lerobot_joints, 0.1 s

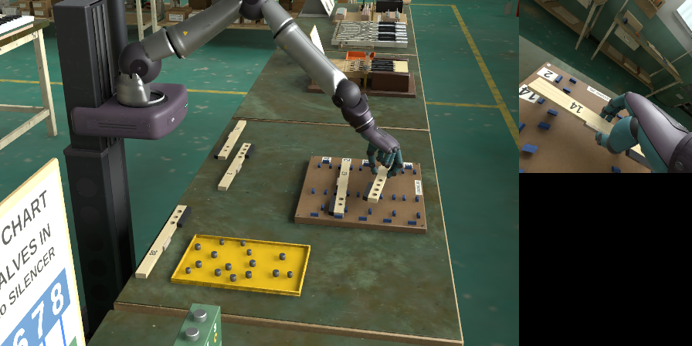R joints -17 63 -28 73 51 16 -25, 732 2 883, -2 -1 -100, 99 -16 -2, 24, tips 15 27 124, 24 66 125, 7 66 125, -10 43 56, -22 42 51. Torso joints 738. Base. Camera 697 -1621 1621, -17 89 -42, 98 18 0
{"j1.pos": -17.1, "j2.pos": 63.3, "j3.pos": -28.3, "j4.pos": 73.1, "j5.pos": 50.6, "j6.pos": 16.5, "j7.pos": -24.9, "grip.pos": 25, "thumb_x.pos": 15.2, "thumb_y.pos": 27.2, "thumb_z.pos": 124.1, "index_x.pos": 24.2, "index_y.pos": 65.5, "index_z.pos": 125.4, "middle_x.pos": 6.6, "middle_y.pos": 66.0, "middle_z.pos": 124.9, "ring_x.pos": -10.1, "ring_y.pos": 42.5, "ring_z.pos": 55.9, "little_x.pos": -21.9, "little_y.pos": 41.7, "little_z.pos": 50.7, "t1.pos": 738.4, "forward.pos": 0.0, "left.pos": 0.0, "turn_left.pos": 0.0}

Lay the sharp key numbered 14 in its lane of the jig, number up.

{"j1.pos": -5.1, "j2.pos": 63.2, "j3.pos": -15.9, "j4.pos": 69.0, "j5.pos": 49.5, "j6.pos": 16.4, "j7.pos": -41.1, "grip.pos": 9, "thumb_x.pos": 17.3, "thumb_y.pos": 49.0, "thumb_z.pos": 117.3, "index_x.pos": 22.5, "index_y.pos": 54.2, "index_z.pos": 122.2, "middle_x.pos": 6.0, "middle_y.pos": 56.0, "middle_z.pos": 121.0, "ring_x.pos": -10.2, "ring_y.pos": 42.8, "ring_z.pos": 55.6, "little_x.pos": -21.5, "little_y.pos": 41.7, "little_z.pos": 50.6, "t1.pos": 738.5, "forward.pos": -0.1, "left.pos": 0.0, "turn_left.pos": 0.0}
